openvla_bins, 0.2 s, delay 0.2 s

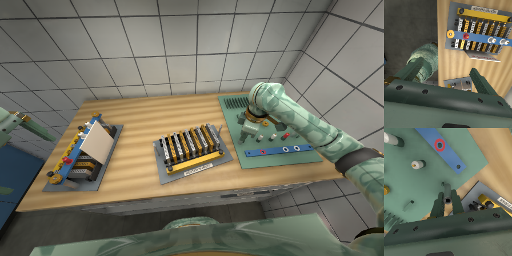R 217 34 541, 0 61 80, -43 72 -55, 17. L -363 72 282, 0 60 80, 8 -80 60, 110. Base. Camera 516, 0 -61 -79

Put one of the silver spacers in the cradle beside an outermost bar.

124 116 111 128 128 128 0 128 128 128 128 128 128 255 128 128 128
